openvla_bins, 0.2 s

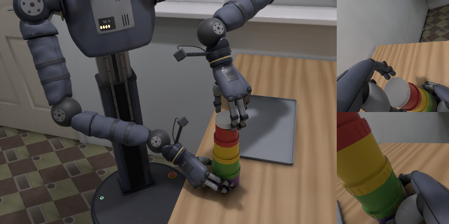R 166 190 1029, 87 28 39, 18 56 -81, 74, tips 15 1 125, 24 90 126, 6 91 125, -10 43 56, -22 42 51. L 154 14 903, 7 81 59, -43 -51 75, 72, tips 15 -4 124, 24 -90 125, 7 -90 125, -10 -40 66, -22 -40 59. Base. Camera 792, -8 -81 -59

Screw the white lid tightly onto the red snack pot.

128 128 128 128 128 128 158 128 128 128 128 128 128 128 128 128 128 128 128 128 128 128 128 128 128 122 79 91 173 128 124 128 128 132 128 128 132 128 128 128 128 128 128 128 128 128 128
